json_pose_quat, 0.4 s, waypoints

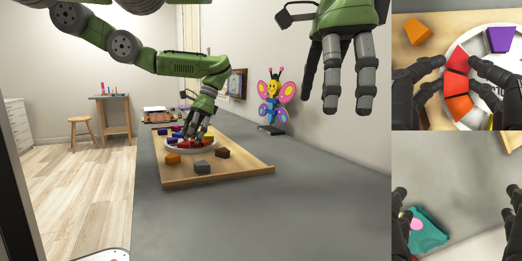R 524 -408 218, 0 0 -100, 66 75 0, 126, tips 18 -74 147, 18 74 147, -18 74 147, -18 -74 147. L 442 -21 56, -46 -4 -89, 18 98 -13, 28, tips 18 22 146, 18 -22 147, -18 -24 147, -18 24 147. Base. Camera 195 -613 258, 40 88 -27, 91 -42 -2
{"right": {"position": [0.524, -0.408, 0.218], "rotation": [0.001, -0.353, -0.936, 0.000], "gripper": 0.126, "thumb": [0.018, -0.074, 0.147], "index": [0.018, 0.074, 0.147], "middle": [-0.018, 0.074, 0.147], "ring": [-0.018, -0.074, 0.147]}, "left": {"position": [0.442, -0.021, 0.056], "rotation": [0.233, -0.101, -0.966, 0.045], "gripper": 0.028, "thumb": [0.018, 0.022, 0.146], "index": [0.018, -0.022, 0.147], "middle": [-0.018, -0.024, 0.147], "ring": [-0.018, 0.024, 0.147]}, "base": [0.000, 0.000, 0.000]}

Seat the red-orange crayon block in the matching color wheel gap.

{"left": {"position": [0.441, -0.026, 0.051], "rotation": [0.224, -0.086, -0.970, -0.023], "index": [0.018, -0.022, 0.146], "middle": [-0.018, -0.005, 0.141], "ring": [-0.018, 0.005, 0.141]}}
